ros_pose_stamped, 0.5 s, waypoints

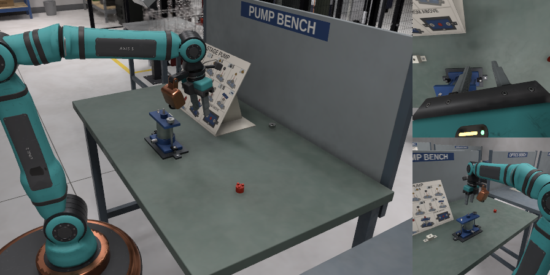R 529 -158 159, 18 2 -98, 9 -100 -1, 46. Camera -152 -1163 694, 51 72 -47, 82 -57 0
pose: {position: {x: 0.5285, y: -0.1581, z: 0.1589}, orientation: {x: -0.995, y: -0.043, z: -0.089, w: 0.007}}
gripper: {position: 0.0462}

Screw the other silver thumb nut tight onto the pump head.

pose: {position: {x: 0.6947, y: -0.2126, z: 0.1239}, orientation: {x: -0.965, y: -0.151, z: -0.210, w: 0.034}}
